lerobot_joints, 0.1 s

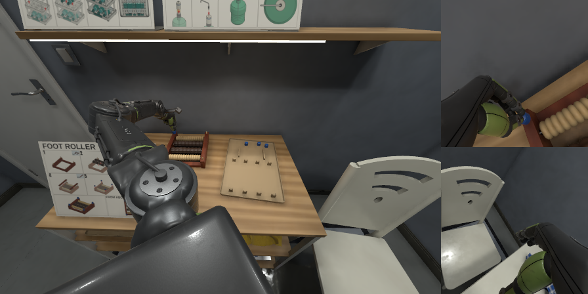R joints 107 50 -72 114 -100 98 -118, 453 -188 382, 0 0 -100, 100 0 0, 96, tips 15 -12 123, 21 106 124, 4 106 125, -13 107 122, -28 104 102. L joints 85 109 -113 54 105 -31 5, 151 856 89, 1 1 -100, -49 -87 -1, 0, tips 15 -41 124, 24 -50 125, 6 -49 124, -10 -40 65, -21 -39 59. Torso joints 365. Base. Head 62 42. Camera 59 75 601, 35 66 -67, 88 -47 0
{"right_j1.pos": 107.2, "right_j2.pos": 50.0, "right_j3.pos": -71.6, "right_j4.pos": 114.3, "right_j5.pos": -100.2, "right_j6.pos": 97.8, "right_j7.pos": -118.4, "right_grip.pos": 100, "right_thumb_x.pos": 14.9, "right_thumb_y.pos": -12.0, "right_thumb_z.pos": 123.1, "right_index_x.pos": 21.1, "right_index_y.pos": 105.6, "right_index_z.pos": 124.2, "right_middle_x.pos": 3.9, "right_middle_y.pos": 106.3, "right_middle_z.pos": 125.3, "right_ring_x.pos": -12.6, "right_ring_y.pos": 106.7, "right_ring_z.pos": 121.6, "right_little_x.pos": -28.2, "right_little_y.pos": 104.4, "right_little_z.pos": 102.2, "left_j1.pos": 84.6, "left_j2.pos": 108.6, "left_j3.pos": -112.8, "left_j4.pos": 54.5, "left_j5.pos": 105.3, "left_j6.pos": -31.0, "left_j7.pos": 5.1, "left_grip.pos": 0, "left_thumb_x.pos": 15.2, "left_thumb_y.pos": -41.2, "left_thumb_z.pos": 123.9, "left_index_x.pos": 23.8, "left_index_y.pos": -49.7, "left_index_z.pos": 125.2, "left_middle_x.pos": 6.1, "left_middle_y.pos": -48.7, "left_middle_z.pos": 124.0, "left_ring_x.pos": -9.8, "left_ring_y.pos": -39.9, "left_ring_z.pos": 64.5, "left_little_x.pos": -21.3, "left_little_y.pos": -39.0, "left_little_z.pos": 58.5, "t1.pos": 365.4, "forward.pos": 0.0, "left.pos": 0.0, "turn_left.pos": 0.0, "pan.pos": 62.0, "tilt.pos": 42.1}

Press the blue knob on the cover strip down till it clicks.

{"right_j1.pos": 107.3, "right_j2.pos": 49.5, "right_j3.pos": -71.7, "right_j4.pos": 114.1, "right_j5.pos": -100.3, "right_j6.pos": 98.0, "right_j7.pos": -118.2, "right_grip.pos": 100, "right_thumb_x.pos": 14.9, "right_thumb_y.pos": -12.0, "right_thumb_z.pos": 123.1, "right_index_x.pos": 21.1, "right_index_y.pos": 105.6, "right_index_z.pos": 124.3, "right_middle_x.pos": 3.9, "right_middle_y.pos": 106.3, "right_middle_z.pos": 125.3, "right_ring_x.pos": -12.6, "right_ring_y.pos": 106.7, "right_ring_z.pos": 121.6, "right_little_x.pos": -28.2, "right_little_y.pos": 104.3, "right_little_z.pos": 102.2, "left_j1.pos": 86.8, "left_j2.pos": 107.5, "left_j3.pos": -117.0, "left_j4.pos": 52.9, "left_j5.pos": 107.8, "left_j6.pos": -29.8, "left_j7.pos": 3.5, "left_grip.pos": 0, "left_thumb_x.pos": 17.2, "left_thumb_y.pos": -57.2, "left_thumb_z.pos": 117.9, "left_index_x.pos": 20.7, "left_index_y.pos": -40.7, "left_index_z.pos": 122.2, "left_middle_x.pos": 5.1, "left_middle_y.pos": -40.7, "left_middle_z.pos": 120.9, "left_ring_x.pos": -9.8, "left_ring_y.pos": -39.9, "left_ring_z.pos": 61.5, "left_little_x.pos": -20.3, "left_little_y.pos": -39.9, "left_little_z.pos": 55.5, "t1.pos": 365.2, "forward.pos": 0.0, "left.pos": 0.0, "turn_left.pos": 0.0, "pan.pos": 62.0, "tilt.pos": 42.1}
